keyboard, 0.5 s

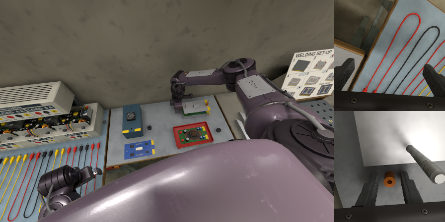R 65 729 469, 1 100 0, 17 0 -99, 35. L -355 614 23, -18 98 3, -83 -13 -55, 110. Base. Camera 746, 0 85 53, 100 0 0

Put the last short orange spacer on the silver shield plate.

R> x24
